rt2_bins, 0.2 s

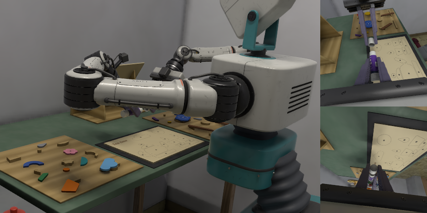R 472 -47 102, 0 70 -71, -100 0 1, 24. L 472 39 101, -1 -72 -70, -100 1 1, 23. Camera -374 1050 469, 57 -78 -25, -79 -60 9

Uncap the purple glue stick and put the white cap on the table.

0 131 129 126 125 112 139 255 127 128 128 130 141 143 254
